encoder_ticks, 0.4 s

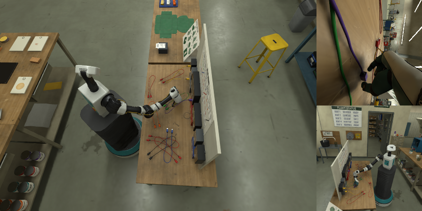R joints 39 24 62 72 -72 -130, 651 -306 23, 76 9 -64, -12 99 0, 19, tips 15 23 124, 15 71 125, 6 43 74, -10 41 66, -21 39 60. Torso joints 324. Base. Camera -148 -897 1562, 31 35 -88, 68 -73 -5
2493,2321,2750,2870,1226,570,19,15,23,124,15,71,125,6,43,74,-10,41,66,-21,39,60,324,0,0,2048

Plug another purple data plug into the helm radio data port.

2498,2316,2720,2873,1234,545,19,16,23,124,15,71,125,6,44,74,-10,41,66,-21,39,60,324,0,0,2048
